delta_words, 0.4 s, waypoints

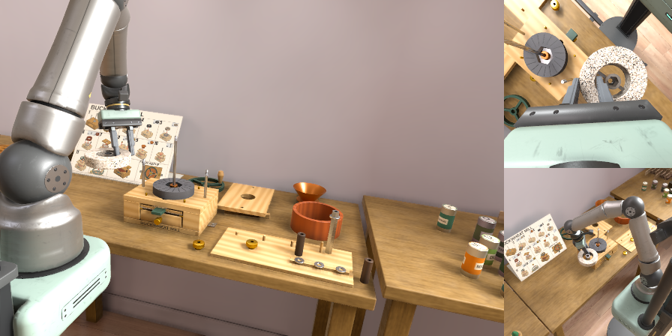R -342 302 1006, 24 92 -31, -81 1 -59, 31. Base. Camera 499, 3 30 95, 99 -10 0

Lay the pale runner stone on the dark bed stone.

R right 98 up 104 away 15 cw 6 close 31
